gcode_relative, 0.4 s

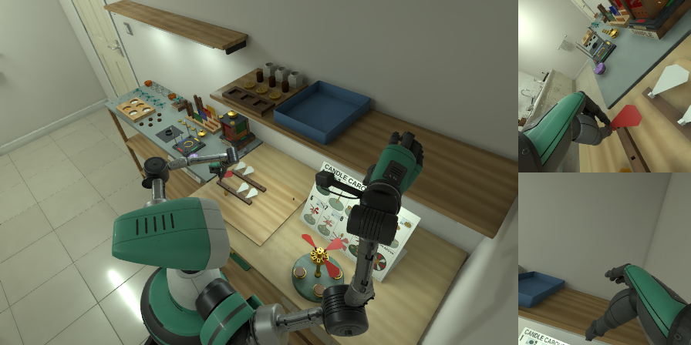R 466 -303 676, 63 44 -64, 73 -5 68, 96, tips 15 -12 123, 21 106 124, 4 106 125, -13 107 122, -28 104 102. L 468 486 73, -20 5 -98, 4 -100 -6, 0, tips 15 -39 125, 17 -54 126, 7 -44 69, -10 -41 61, -22 -40 55. Base. Camera -23 -514 1133, 43 58 -70, 75 -66 -9

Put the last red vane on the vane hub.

T2 G91 G1 X-1.4 Y-74.9 Z39.9 A-0.2 B-0.9 C-26.0 S0.0
